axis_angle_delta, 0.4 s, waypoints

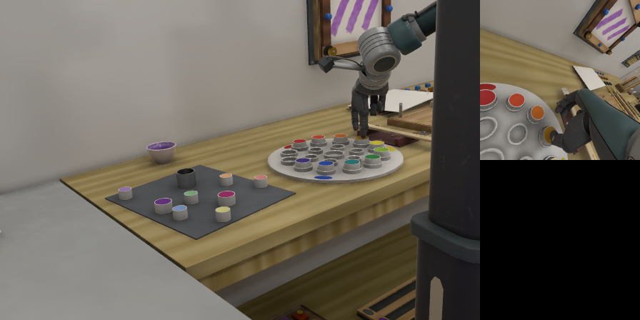R 499 -280 42, 7 -1 -100, 87 -49 6, 35, tips 14 22 123, 24 71 125, 6 72 125, -10 40 66, -21 39 59. Base. Camera -470 439 372, 87 -37 -31, -41 -91 -7

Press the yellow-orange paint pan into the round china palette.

position: -0.3 0.6 1.5; rotation: -0.96 -0.23 -0.17 1.4; gripper: 3.4; thumb: 0.1 0.1 0.1; index: 0.0 0.0 0.0; middle: 0.0 -0.1 0.0; ring: 0.0 0.0 -0.1; little: 0.0 0.0 0.0
base: 0.1 0.0 0.1
